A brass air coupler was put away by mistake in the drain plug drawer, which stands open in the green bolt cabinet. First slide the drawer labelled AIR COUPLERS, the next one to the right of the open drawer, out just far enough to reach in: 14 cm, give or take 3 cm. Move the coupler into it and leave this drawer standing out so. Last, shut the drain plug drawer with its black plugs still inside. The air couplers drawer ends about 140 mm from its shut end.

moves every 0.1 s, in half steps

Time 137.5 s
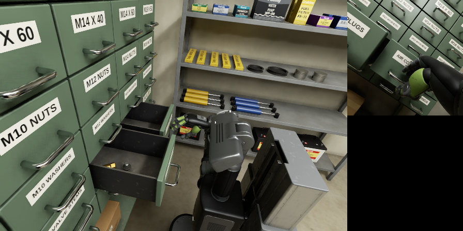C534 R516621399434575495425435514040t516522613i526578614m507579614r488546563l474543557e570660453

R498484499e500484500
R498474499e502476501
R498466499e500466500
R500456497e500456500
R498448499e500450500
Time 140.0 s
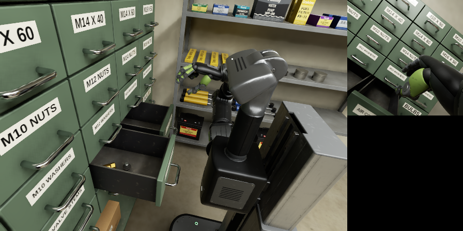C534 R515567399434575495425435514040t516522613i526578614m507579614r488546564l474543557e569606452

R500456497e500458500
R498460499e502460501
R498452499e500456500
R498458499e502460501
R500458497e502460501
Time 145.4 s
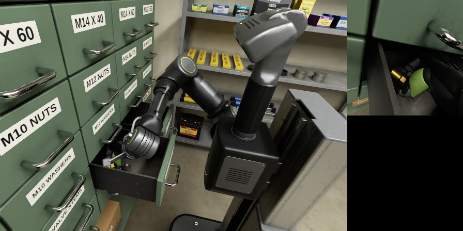C534 R460626356480598492446495584040t516522613i526578614m507579614r488546564l474543557e511560406

R481504492498502499500
hold
hold
hold
Rt500504500i500498500m500495500
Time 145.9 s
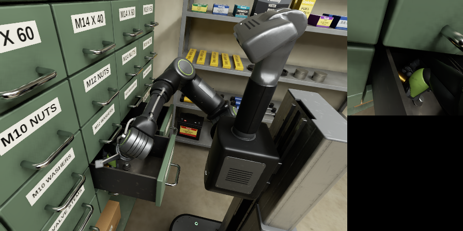C534 R457627355481598492447497584040t516522613i526578614m507579614r488546564l474543557e509561405

hold
Rt500504500i500498500m500495500
Rt500504500i500498500m500495500
Ri500498500m500495500
Rt500503500i500498500m500495500
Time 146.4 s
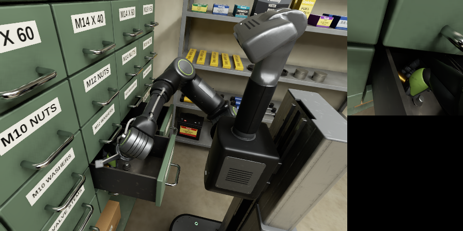C534 R457627355481598492447497584029t517528613i526575614m507571614r488546564l474543557e509561405

Rt500503500i500498500m500495500
Rt500504500i500498500m500495500
Ri500498500m500495500
Rt500504500i500497500m500495500
Rt500499500i500496500m500500499
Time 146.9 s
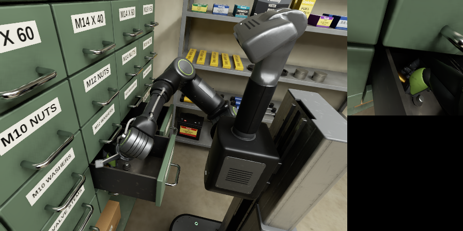C534 R457627355481598492447497584022t517530614i526572614m507566615r488546564l474543557e509561405

Ri500496500
Ri500495500
Ri500495499
Ri500495500m500501501
Rt500508498i500499500m500499500
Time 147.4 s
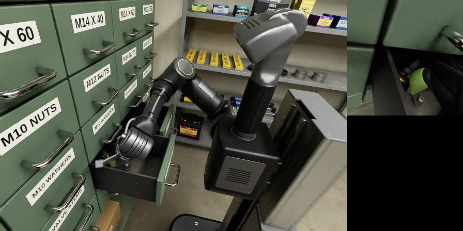C534 R457627355481598492447497584022t516528614i526566613m507567614r488546564l474543557e509561405

Rt502520493i499495499m500493497r500500498l500501499
Rt504531487i498489497m499487494l501500498
Rt505531486i498486496m499486494r500500497
Rt504529487i498485496l501500498
Rr500500498l500500498
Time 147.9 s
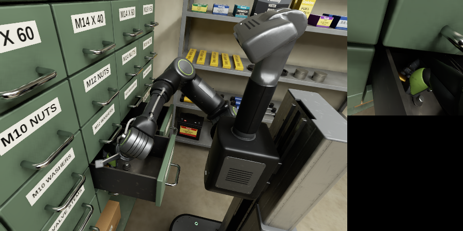C534 R457627355481598492447497584017t516533612i525567613m506566614r488546561l475544555e509561405

Rm500486494r500500498l500500498
Rt505528487r500500498l500500498
R501498498
R515488493499504504500r500500498l500500498
R530476485497508510500
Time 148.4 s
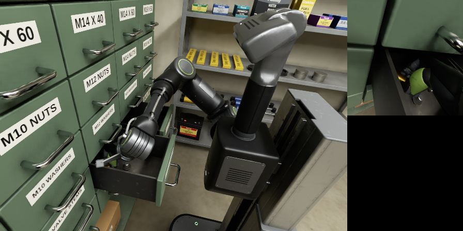C534 R458626354479597491448496585017t515533612i525566613m507566614r488546558l475544552e510560405

R549462483497510515500
R558452485497512518500r500501498l500501499e520474497
R563446498497512515500e529466504
R562440513497512510500e549452508
R557430534498514506500e574440521
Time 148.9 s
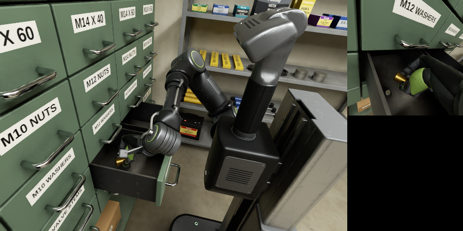C534 R471613353467594492457493590017t515533612i525566613m507566614r488547556l474545551e516552405

R550420550499514502500t506529486r500501499l500501500e578452539
R537416568500512497500e567474561
R526424580500512493500e554496573
R519442594501512491500e549510579
R518462602501512488500e548522584
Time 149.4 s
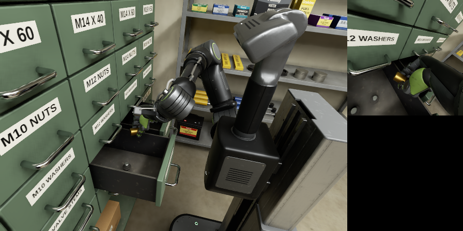C534 R480597372469595494466494594017t516533612i525566613m507566614r488548555l474546551e532547419

R519486607501510488500e546532584
R518506606501510488500e542542579
R510530593501510488500e531544567
R504548577501510488500e517544552
R495566558500510490500
